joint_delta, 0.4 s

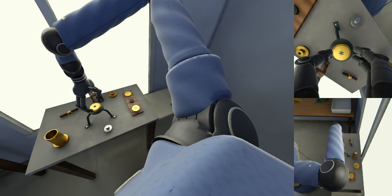R joints -56 146 59 124 -66 18 67, 628 -140 142, -1 1 -100, -33 94 1, 60, tips 0 -43 176, 15 40 178, -15 40 178. Torso joints 548. Base. Camera 111 -65 606, 47 -52 -71, -74 -67 0

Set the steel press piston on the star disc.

R492497520609506458599503t500499500i500503500m500502500 B500500500
